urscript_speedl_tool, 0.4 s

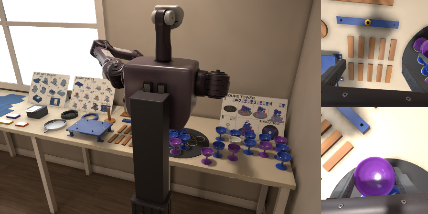R 36 774 1502, -21 91 35, 86 0 51, 72. L -168 612 1560, 0 100 0, 94 0 -33, 110. Base. Camera 877, 0 41 91, 100 1 0

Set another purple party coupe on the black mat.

speedl(in_tool([-0.038, 0.003, 0.023, 0.00, 0.00, 0.00]), a=5) # right
rq_move(107) # right
speedl(in_tool([0.000, 0.000, 0.000, 0.00, 0.00, 0.00]), a=5) # left
rq_move(0) # left
set_base([0.000, 0.000, 0.000])
